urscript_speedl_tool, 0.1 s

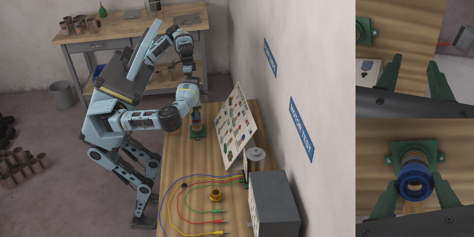R -27 1124 1479, -1 100 0, 15 0 -99, 53. L -45 1025 1682, 1 100 0, 12 0 99, 40. Base. Camera 1256, -7 61 79, 99 12 0

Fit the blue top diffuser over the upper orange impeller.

speedl(in_tool([0.002, -0.009, 0.057, 0.00, 0.00, 0.00]), a=5) # right
rq_move(155) # right
speedl(in_tool([0.001, 0.004, 0.002, 0.00, 0.00, 0.00]), a=5) # left
rq_move(161) # left
set_base([0.000, 0.000, 0.00])
